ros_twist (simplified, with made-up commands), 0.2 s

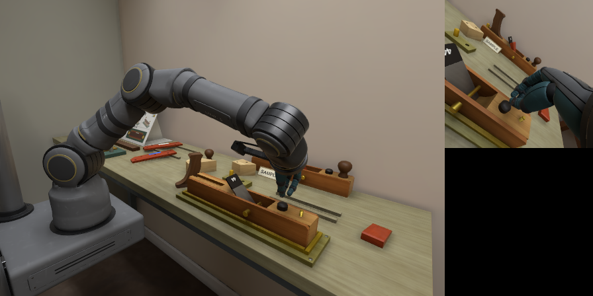R 322 -428 109, 17 17 -97, 99 -1 17, 1, tips 14 35 103, 17 48 105, 3 49 104. Base. Camera -122 -622 335, 74 62 -27, 65 -76 3

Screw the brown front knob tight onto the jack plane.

twist: {linear: {x: 0.092, y: 0.161, z: 0.037}, angular: {x: -0.10, y: 0.14, z: 0.37}}
gripper: {position: 0.025}
thumb: {thumb_x: -0.004, thumb_y: -0.060, thumb_z: 0.002}
index: {index_x: 0.001, index_y: 0.046, index_z: -0.001}
middle: {middle_x: 0.000, middle_y: 0.050, middle_z: 0.003}
cmd_vel: {linear: {x: 0.000, y: 0.000}, angular: {z: 0.00}}
